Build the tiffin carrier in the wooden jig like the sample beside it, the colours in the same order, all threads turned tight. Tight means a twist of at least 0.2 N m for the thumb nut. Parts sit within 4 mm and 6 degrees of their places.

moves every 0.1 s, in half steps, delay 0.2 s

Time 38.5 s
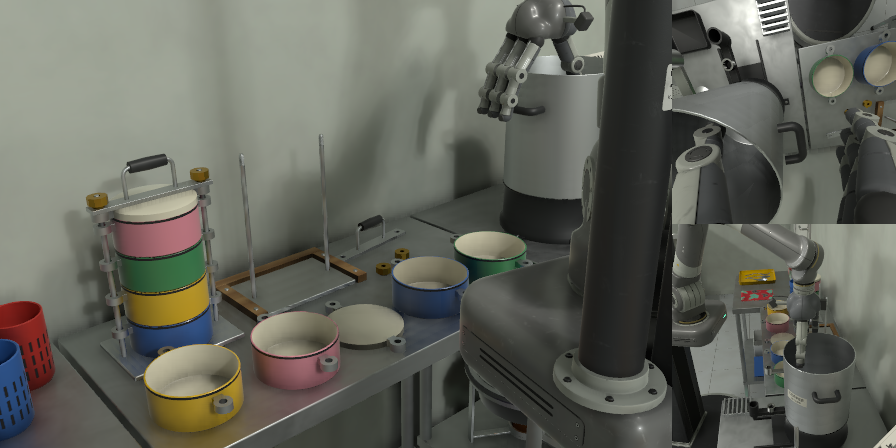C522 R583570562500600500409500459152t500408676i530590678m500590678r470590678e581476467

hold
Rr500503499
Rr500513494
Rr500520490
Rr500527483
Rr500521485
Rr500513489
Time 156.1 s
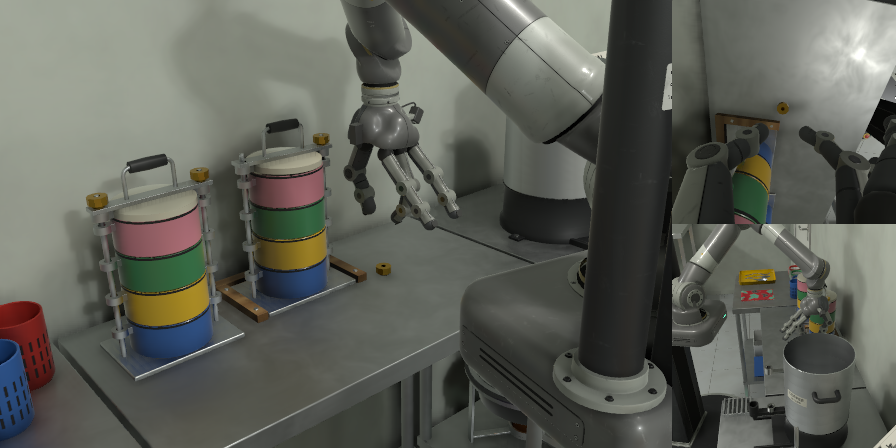C522 R514610535500600499569499427040t500467676i530624657m500531678r470625657e506498447

R501542498
R501522498
hold
hold
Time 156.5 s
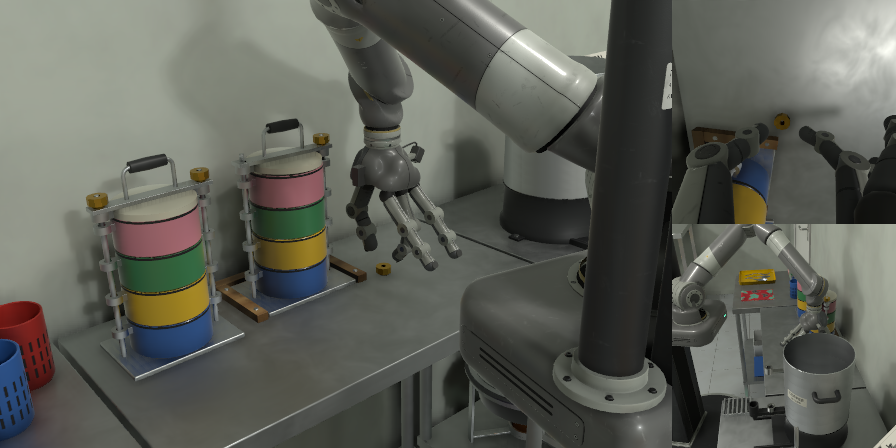C522 R514624535500600499569499427040t500467676i530624657m500531678r470625657e501505451

hold
hold
R496518503t500505500m500495500
R495534504500498500500m500494500
R497532505t500505500m500494500
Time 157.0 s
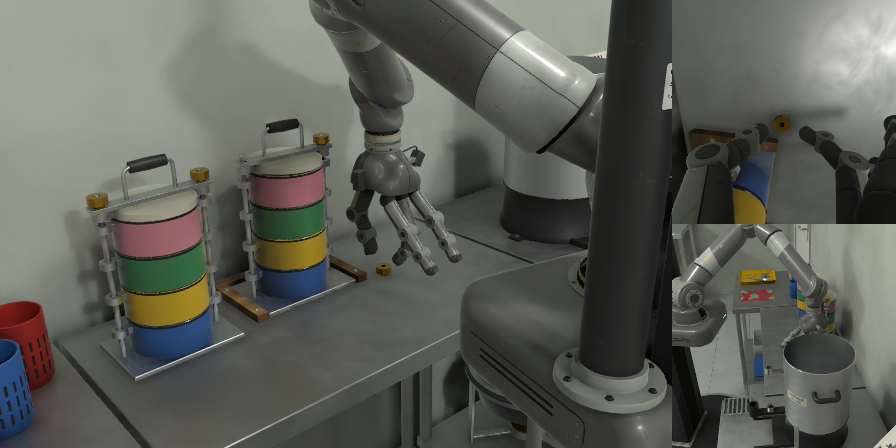C522 R514625535500600500569500427040t500467676i530624657m500531678r470625657e501506451

R501518503t500505500m500494500
R501508498t500505500m500494500
Rt500505500m500494500
Rt500505500m500494500
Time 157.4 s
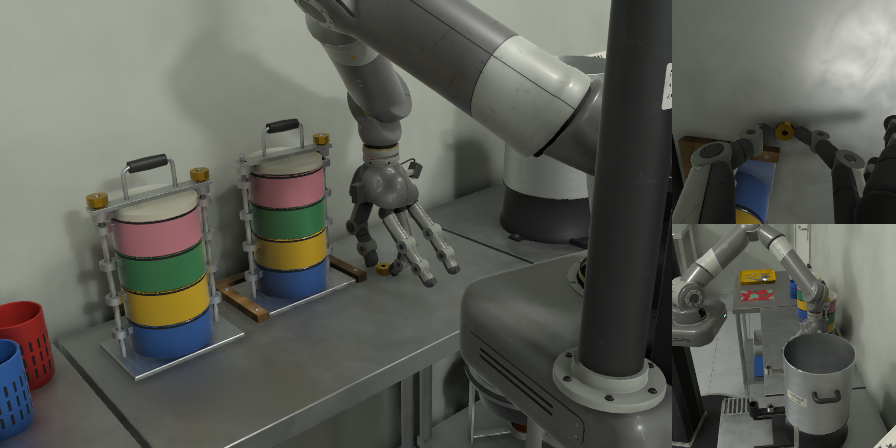C522 R514631536500600500569500428028t500473676i530624657m500524678r470625657e499509453

R500500500t500502499m500496498
Rt500507497i500498502m500489495r500497503
Rt500511495i500495504m500482492r500493506
Rt500512495i500492506m500481492r500491508
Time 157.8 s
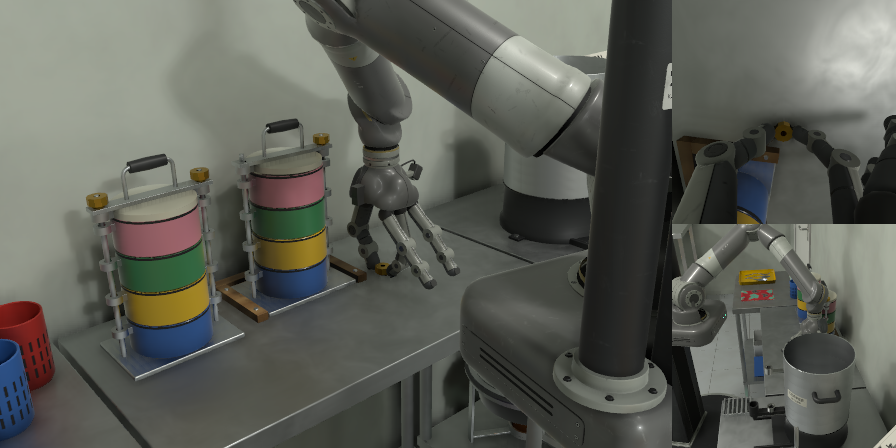C522 R513632535500600500569500428022t500476676i530624657m500521679r470625657e499509453

Rt500512496i500492506m500481493r500492506
Ri500492506r500492506
R500496500i500493505r500493505
R500476500i500492505
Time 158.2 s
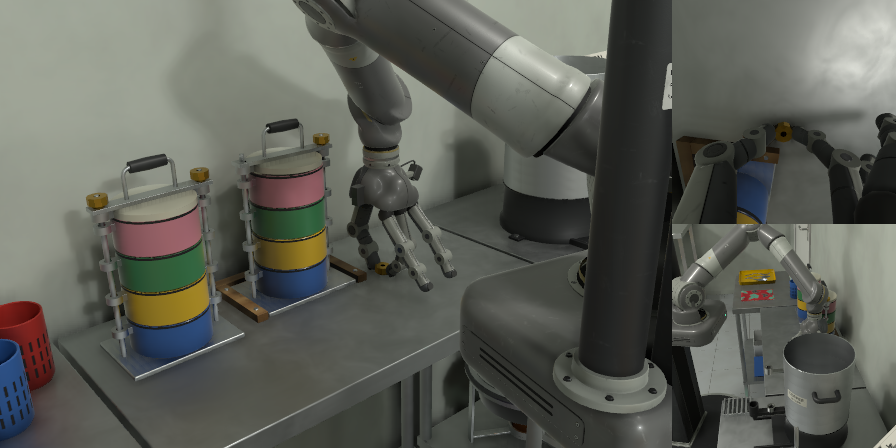C522 R513632535500600500569500428019t500477675i530617662m500520678r470616665e499510453

R501450498i500492505
R500422491500496500500
R498400483500492500500i500494504r500502499
R497392467500484500500i500494503
